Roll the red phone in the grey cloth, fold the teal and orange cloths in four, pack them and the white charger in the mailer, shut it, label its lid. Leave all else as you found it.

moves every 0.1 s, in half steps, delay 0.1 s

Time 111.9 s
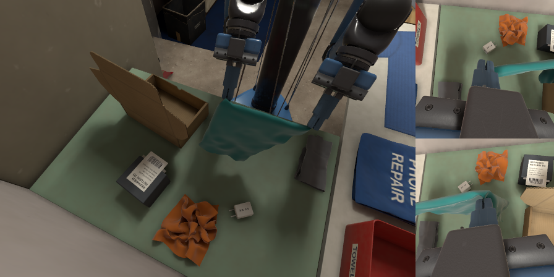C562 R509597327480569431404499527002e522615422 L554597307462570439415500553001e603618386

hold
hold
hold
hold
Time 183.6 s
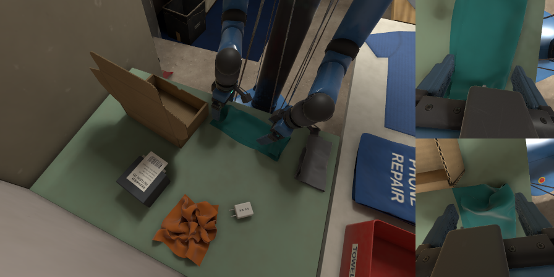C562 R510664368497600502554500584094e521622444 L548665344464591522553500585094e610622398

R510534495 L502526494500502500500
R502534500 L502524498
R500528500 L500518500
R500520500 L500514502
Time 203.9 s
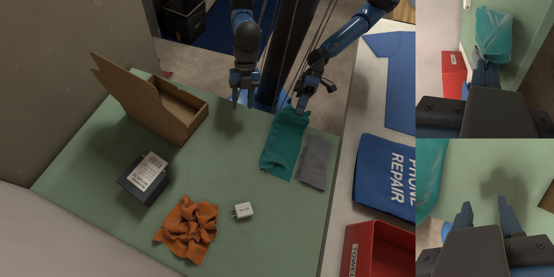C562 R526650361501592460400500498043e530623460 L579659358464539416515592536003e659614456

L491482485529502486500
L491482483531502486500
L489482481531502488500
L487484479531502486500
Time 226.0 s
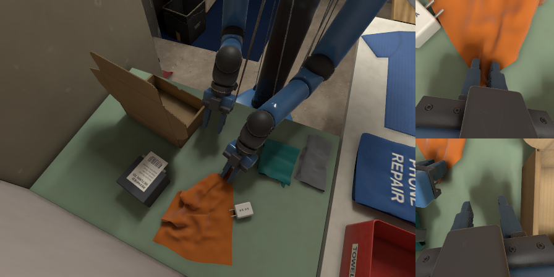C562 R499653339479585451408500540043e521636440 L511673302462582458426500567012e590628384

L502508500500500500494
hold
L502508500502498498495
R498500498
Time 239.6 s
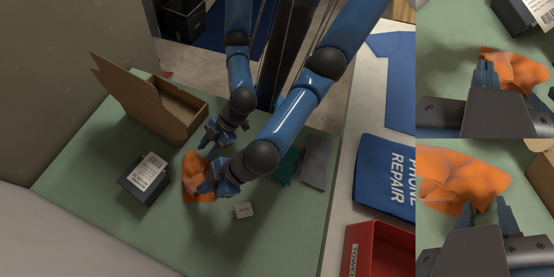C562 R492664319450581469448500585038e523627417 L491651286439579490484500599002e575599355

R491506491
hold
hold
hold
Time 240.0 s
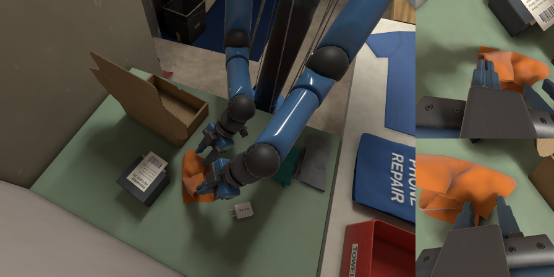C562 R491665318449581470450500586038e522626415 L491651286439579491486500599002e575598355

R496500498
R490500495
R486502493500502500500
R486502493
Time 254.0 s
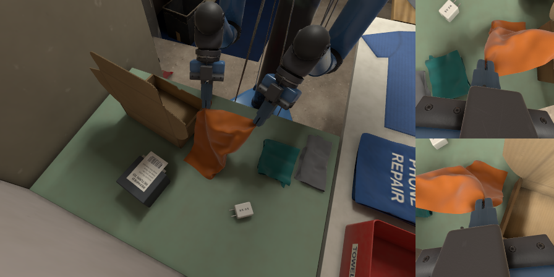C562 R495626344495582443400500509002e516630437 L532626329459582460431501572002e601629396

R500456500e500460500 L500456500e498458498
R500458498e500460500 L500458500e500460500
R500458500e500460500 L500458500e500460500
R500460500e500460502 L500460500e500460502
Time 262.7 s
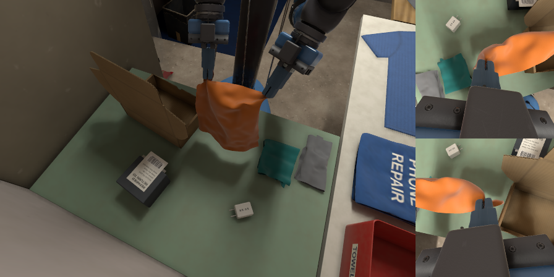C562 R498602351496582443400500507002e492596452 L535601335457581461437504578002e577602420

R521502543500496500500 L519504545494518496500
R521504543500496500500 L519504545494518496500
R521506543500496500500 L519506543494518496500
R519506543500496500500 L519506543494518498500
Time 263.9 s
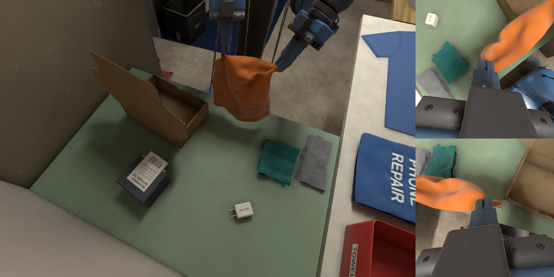C562 R511606379501582443400500498002e493605475 L548606364447578468470519594002e584607447

R519512541500496500500 L519512541496514500500
R516510531500496500500 L514508533496512498500
R509508521 L509506521498508498500
R505504510 L505504510
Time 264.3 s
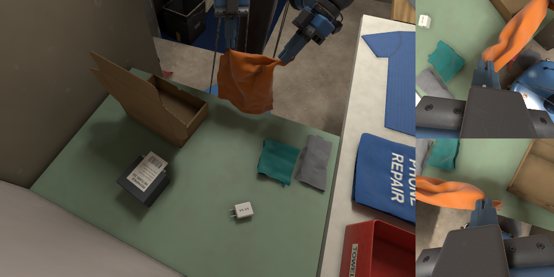C562 R514608386502582442400500496002e492606481 L551607371445578470478522595002e584607454

hold
hold
hold
hold
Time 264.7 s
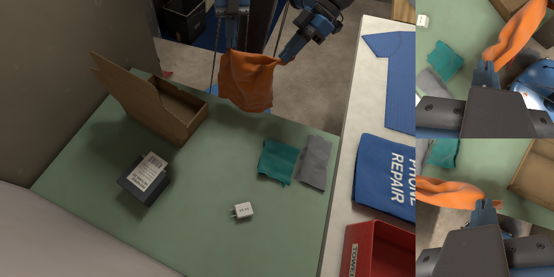C562 R515608387502582442400500496002e491606482 L552608372445578470479521595002e584607456

hold
hold
hold
hold
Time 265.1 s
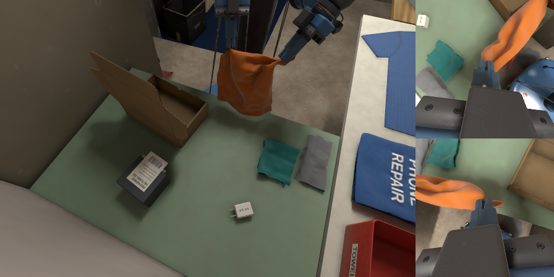C562 R515608387502582442400500496002e491606482 L552608372445578470478521595002e584607456

hold
hold
hold
L500500500
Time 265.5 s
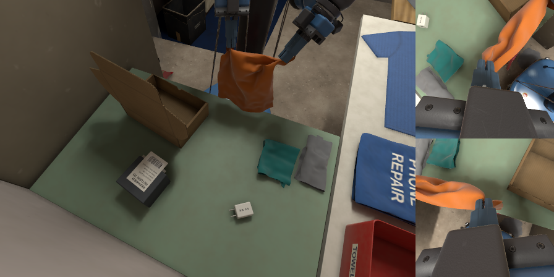C562 R515608387502582443400500496002e491606482 L552608372445578470478521595002e584607456

R498502494500498500500 L498504494502498500500
R493508486 L493508486506494502500
R491512479500498500500 L488514477508490503500
R488516475502496498500 L488518471510486503500
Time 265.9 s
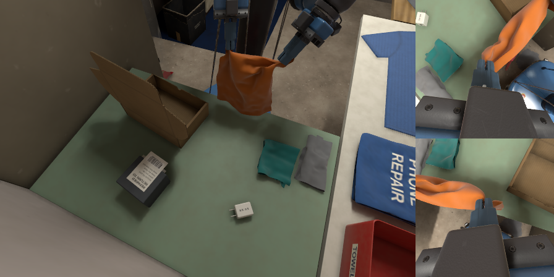C562 R514609385503582442400500495002e491606482 L551609370445578471475518595002e584607454

R486518471 L488516469510486503500
R488516469500498500500 L486516467508488503500
R488516471 L486518469506490504500
R488518473500498500500 L488518471506492504500
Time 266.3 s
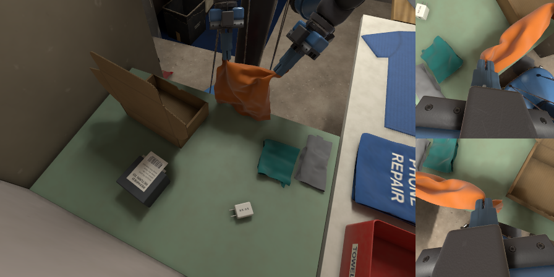C562 R511614377504582443400500493002e491605478 L547614362446579471465510593002e584607448

R488522475500496500500 L490520473504492504500
R488524475 L490522473504492502500
R488524475498498500500 L488524475504494502500
R488524475 L488524475502496502500
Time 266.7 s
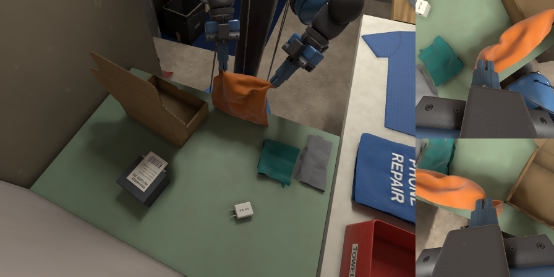C562 R508619371505582443400500491002e491605476 L545619355446579471460506591002e583607444

R488526477500498500500 L490526475502494502500
R490528477500498500500 L490528477504494502500
R490528477500496500500 L490526477504494502500
R490526477 L490526475502494502500
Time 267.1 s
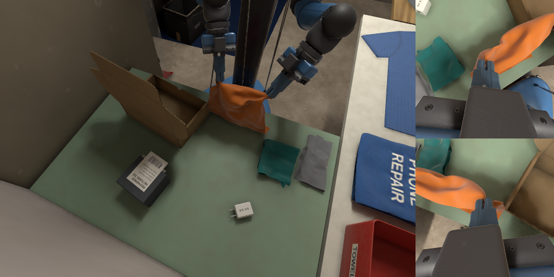C562 R506625367506582443401500489002e490604474 L543624351446579471457503590002e583607442

R488526477500498500500 L490526475502496502500
R488526477 L490526475502496502500
R490526477500498500500 L488526475500496500500
R490526477 L488528477500496500500
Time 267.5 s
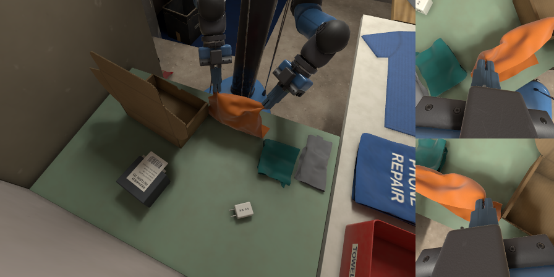C562 R504631361507582444401500488002e490604471 L541630345446579470454501589002e583606439

R488528477498498500500 L491528479500494500500
R491530479498496500500 L491526479
R491530481 L491528479502496502500
R491528481500498500500 L493530480502496502500
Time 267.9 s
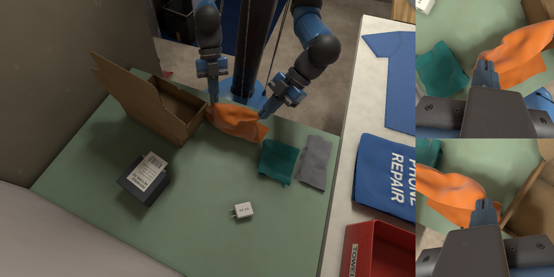C562 R502637356508582443401500486002e489603468 L538637340447579469451501587002e582606436

R493530482 L493532482500496500500
R493532486500498500500 L493530482
R495526490 L495524488500498500500
R497516492500498500500 L498516494
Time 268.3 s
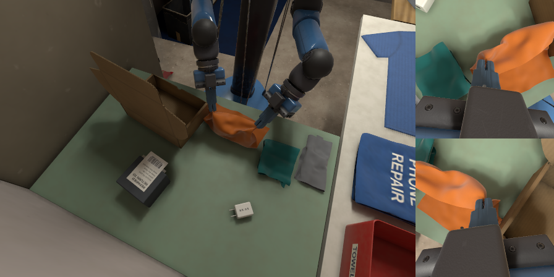C562 R500645352509582444401500484002e489602465 L537644336447579468449500586002e581606433

L498508498
L500502500
hold
hold
R500500500
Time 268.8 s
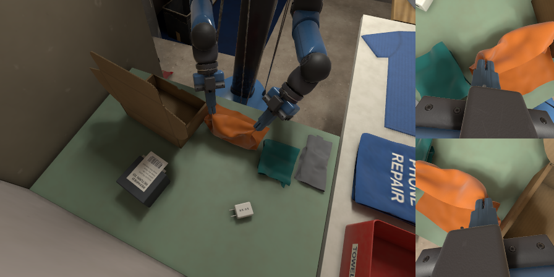C562 R500645352510582444401500484002e489601464 L536645335447579468449500586002e581606432

R500502500
R502504506 L502504504
R505506514 L504508506500498500500
R509510519 L505512510
R512514523 L507516514502500498500
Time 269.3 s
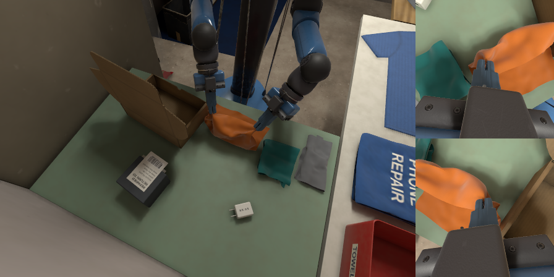C562 R500646353510582444401500484002e489602466 L537646336447579468448500586002e581606433

R514518525 L509518515502500498500
R514518525 L509520515
R512520523 L507520516
R509520521498500500500 L507520516502498498500
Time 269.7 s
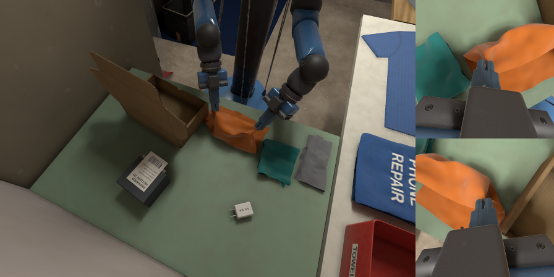C562 R503651359510582444401500484002e489604472 L539651339448580469448500585002e582606437

R512520523 L509520515
R512522523 L509522517
R511524519 L509522517
R509524519 L509522517
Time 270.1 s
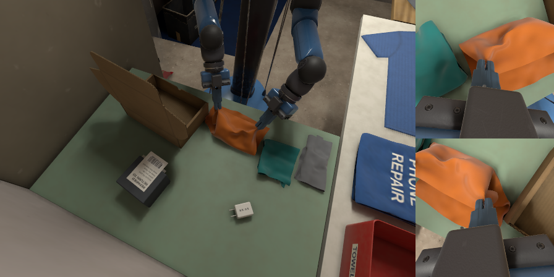C562 R506656364509582443401500484002e489605477 L541656343449580469448500585002e583607441

R509524517 L509522515502500498500
R509526517 L507526516
R507528516 L507526516
R505528514 L507526514500500498500
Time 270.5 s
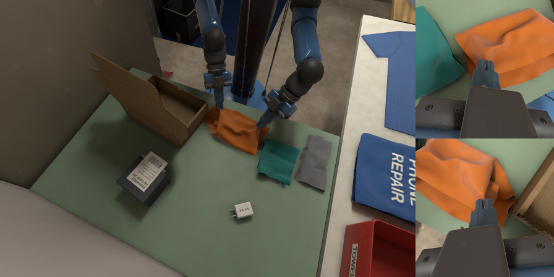C562 R507660367509582443401500484002e489605479 L542660346450581469448500585002e583607443

R505522510 L507522510
R505514508 L505516508502500498500
R502506504
L500502502
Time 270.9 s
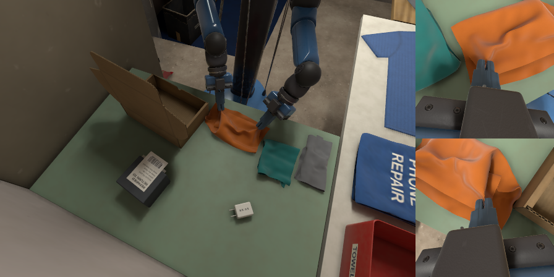C562 R508666369509582443401500484002e489606481 L544665348451582470448500585002e583607444

hold
hold
R500504504 L500504502
R500508506 L500508504
R501512508 L498512504
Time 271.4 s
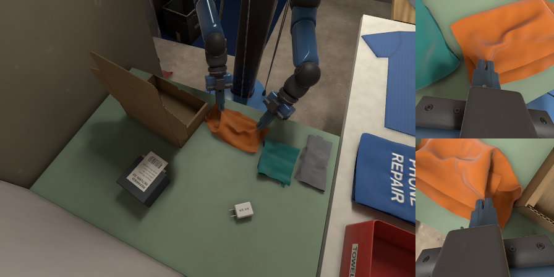C562 R508666370509582443401500484002e489606481 L544666349451582470448500585002e583607445

R501516510 L498516504
R499518508 L500518502
R498518504 L500518502
R498514502 L498514500
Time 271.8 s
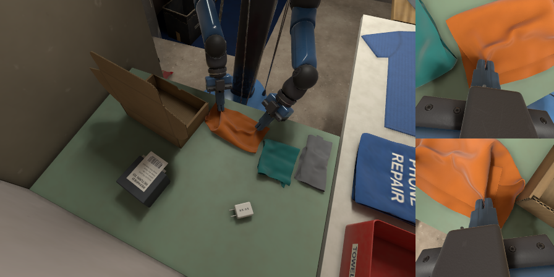C562 R508669371509582443401500484002e489606482 L543669349451582470448500585002e583607445

R498510502 L498510500
hold
hold
hold
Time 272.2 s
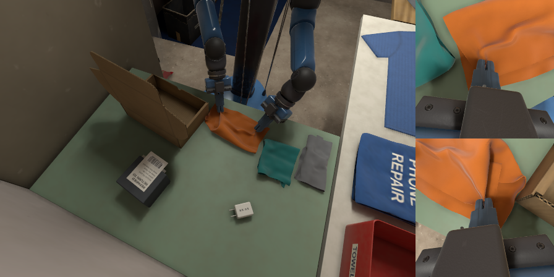C562 R508672372509582443401500484002e489606482 L543672349451582470448500585002e583607444

R500500500502500502538 L500500500500500500538
hold
R500500500500500500500
hold
R500498500
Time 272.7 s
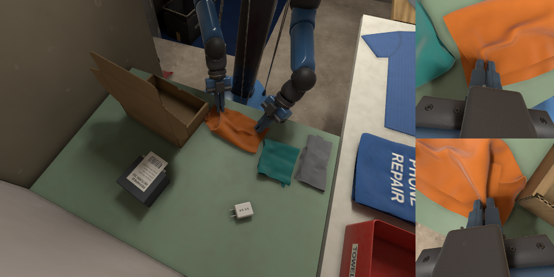C562 R508672372509582444401500484015e489606482 L543672349451582470448500585013e583607444

hold
hold
R500500500
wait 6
R500494502 L500494502500502500500
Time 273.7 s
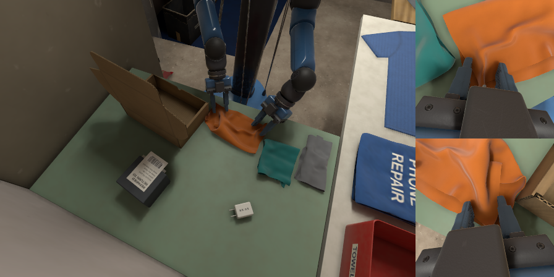C562 R508672372509582444401500484040e489606482 L543672349451582470448500585040e583607444

R502486502502498500500 L502486504500504498500
R502480502504496500500 L502480504500504498500
R502478502506494502500 L500478504502506498500
R502478502508488503500 L498478502502514494500
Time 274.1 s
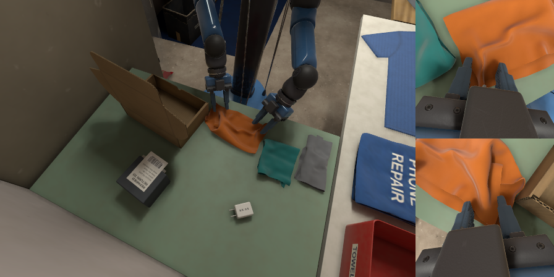C562 R508668372510584446402500481040e489606481 L543668350451583472451500587040e583607445

R502478498512482503500 L496478500501520492500
R502478494514480505500 L492480499503526490500
R499480492514478507500 L488480497503528488500
R497480488514476507500 L486480497505528488500
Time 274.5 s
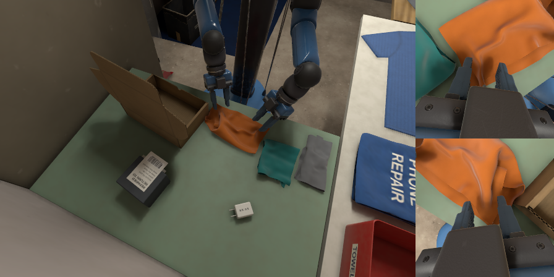C562 R509663371514589456406498467040e490605476 L542664350454587482467502595040e582606439

R497480486516476505500 L484480495505528488500
R497480486516476505500 L482482495503530488500
R495482486516476507500 L482484495503530488500
R495482488515476509500 L484482495503528488500
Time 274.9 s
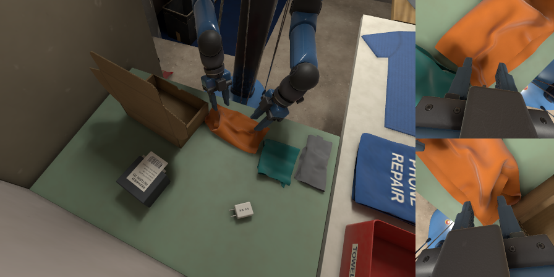C562 R508659368517594470414499449040e490602465 L538660349460591495489501599040e580605430

R494484492515478509500 L486482497501528488500
R490484495515478511500 L488484499499530490500
R488484495513476513500 L488484499497530490500
R488486495513476513500 L488484499497528488500
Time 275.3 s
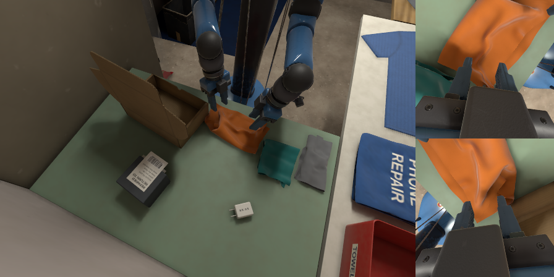C562 R506656366513598483424499435040e491598456 L535656348467594503512501599040e577603424

R486486497513476515500 L488484497497528488500
R482486497513476515500 L488486497497528488500
R480488499513476513500 L488486499497530488500
R478488499513476513500 L488486499497530490500
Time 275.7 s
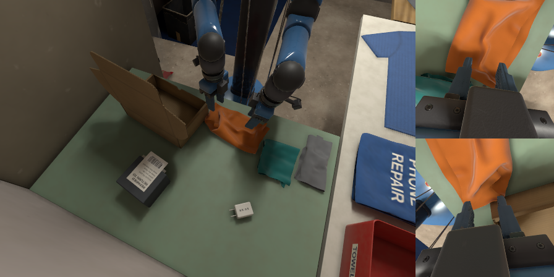C562 R502653366504600494438498422040e491594449 L532653348477597507533501594040e573601419

R478488499513476515500 L488484499497528490500
R482490501511482511500 L490488501497522492500
R488494501506488508500 L494492500498514494500
R494496500 L498498500500508496500
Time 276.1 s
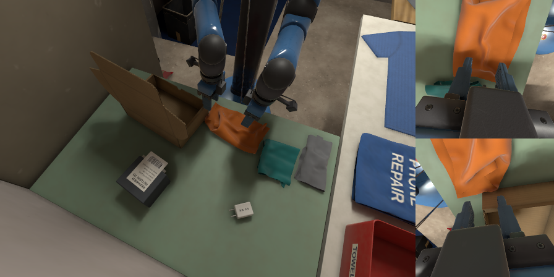C562 R498651366496600502450500414040e492591444 L530651347484598508549501587040e570600416

R500498502502498502500
R500500502
L500498500
L500500500
R500510500e500510502 L500508500e500510500
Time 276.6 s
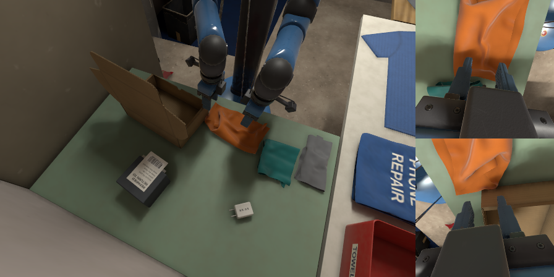C562 R498651366495600503450500413040e492591444 L530651347485599508550500587040e570600416

R500526500e500528502 L500524500e500526500
R500540500e500540502 L500540500e500540500
R500548500e500544502 L500550500e500544502
R500550500e500544500 L500550500e500544502
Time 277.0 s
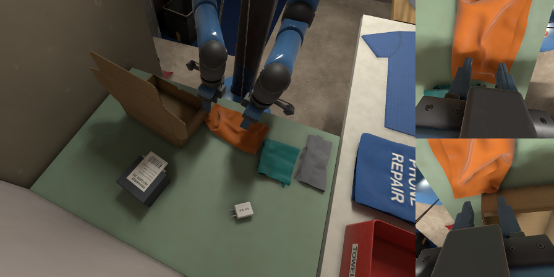C562 R498656366495600503450500413040e492596444 L530656347485599508550500587040e570605416

R500546500e500544502 L500546502e500542502
R500540500e500542502 L500540502e500542500
R500528500e500542502 L500528502e500540500
L500512500
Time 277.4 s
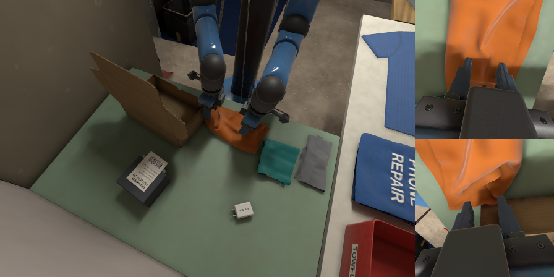C562 R498668366495600503450500413040e492608444 L530667348485599509550500587040e570617416

hold
hold
R500502502
hold
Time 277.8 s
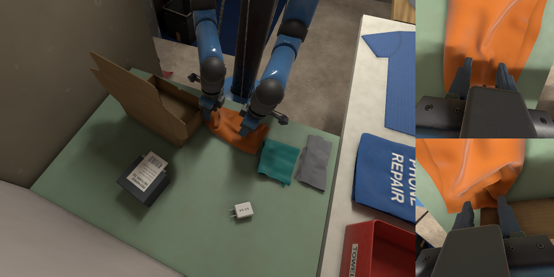C562 R498668366495600503450500413040e492608443 L530668347485599508550500587040e570617416

R500500500500500500540 L500500500500500500540
R504500502500500500540 L500500502500500500540
R506500504500500500540 L502500504500500500540
R510500505498500500540 L503500508500500500540
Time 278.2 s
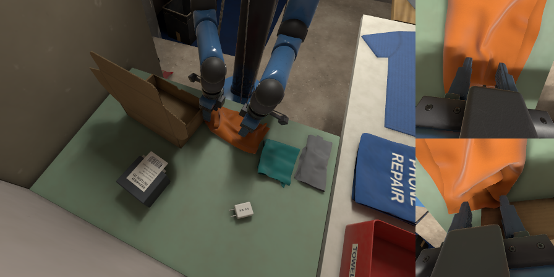C562 R498668366495600503450500413055e492608444 L530668348485599508550500587040e570617416

R512500505498500500533 L505500508500500500540
R510500505 L505500508500500500534
R510500503500502500500 L502502506
R508502503 L502502506
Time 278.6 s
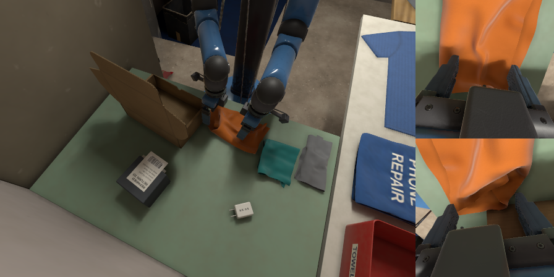C562 R501669367495600502450499413094e493609445 L531668349485599508550500587089e571618418

R506502502 L502502504500502500500
R506502502 L502502504
R504502502
R502506502 L500504502
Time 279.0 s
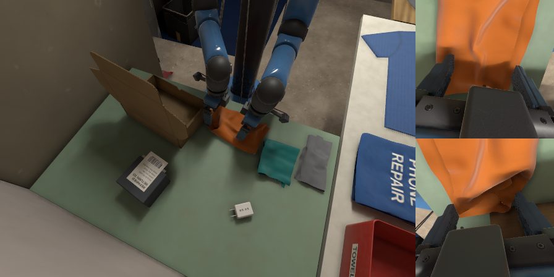C562 R502669367495600502450499414094e494609445 L531669350485599509551500586094e571618418

R502508500 L500508500
R500512500 L500514500
R500516500 L500518500
R500514500 L500516502
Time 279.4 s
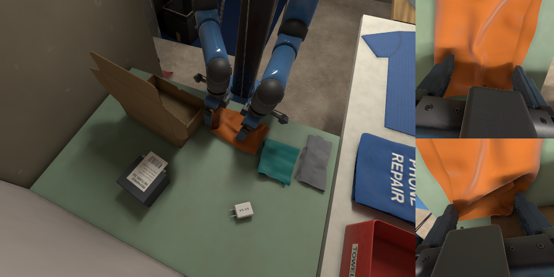C562 R502671367495600502450500414094e494609445 L531671350485599509551500586094e571618418

R500510500 L500510502
L500506500
hold
hold
